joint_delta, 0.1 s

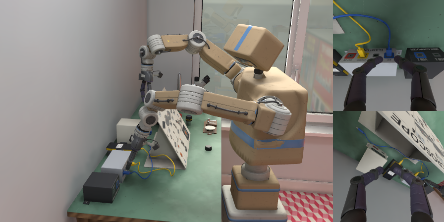R joints 134 14 -141 61 -68 56 16, 508 -275 241, 4 12 -99, -45 89 9, 23, tips 0 -20 146, 0 19 147. L joints 108 2 -118 68 -58 7 62, 557 95 79, 34 -8 -94, 14 99 -4, 25, tips 0 21 146, 0 -21 147. Torso joints 401. Base. Camera 413 1457 785, 0 -95 -33, -100 0 1

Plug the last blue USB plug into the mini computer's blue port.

Rt500501499i500500500 L538569554590489500531502t500501499i500499500
